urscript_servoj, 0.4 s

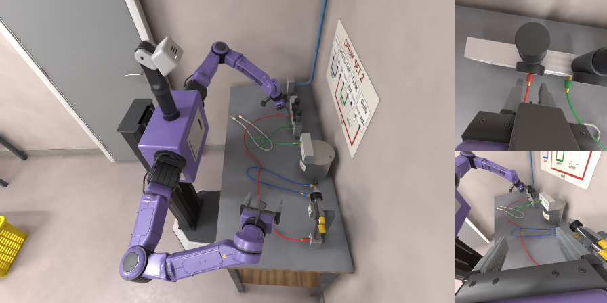R joints 149 97 43 111 122 86 -94, 436 -286 330, 16 89 -42, 99 -16 5, 94. L joints 135 74 25 111 -93 -59 61, 519 421 92, 40 11 -91, 8 -99 -9, 34. Torso joints 734. Base. Camera 460 -667 1080, -19 60 -77, 98 15 -12
servoj([2.5974, 1.6949, 0.7489, 1.9381, 2.1209, 1.4953, -1.6334]) # right
rq_move(0) # right
servoj([2.3540, 1.2977, 0.4373, 1.9340, -1.6259, -1.0379, 1.0583]) # left
rq_move(163) # left
set_torso([0.734])
set_base([0.000, 0.000, 0.0000])

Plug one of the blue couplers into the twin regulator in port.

servoj([2.5979, 1.6959, 0.7499, 1.9388, 2.1193, 1.4961, -1.6322]) # right
servoj([2.6477, 1.3034, 0.4823, 2.1165, -1.3483, -1.3846, 1.1887]) # left
set_base([0.000, 0.000, -0.0001])
